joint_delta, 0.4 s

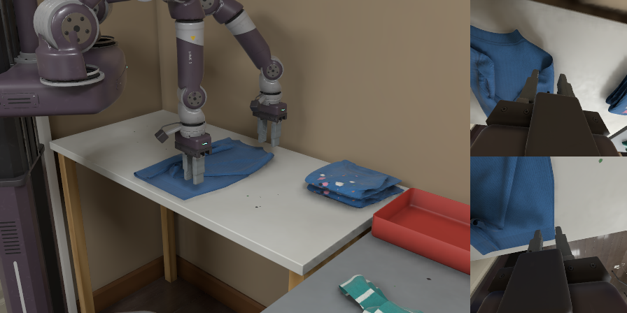R joints -30 40 53 86 20 0 -26, 314 -42 53, -1 0 -100, 58 -81 0, 28. L joints -3 69 23 51 0 37 43, 553 162 68, -1 0 -100, 63 -77 -1, 41. Torso joints 849. Base. Camera 267 -1280 624, 12 92 -38, 99 -13 0

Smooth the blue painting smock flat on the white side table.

R500500507491500501499500 L499505498496502501505500 B500500500
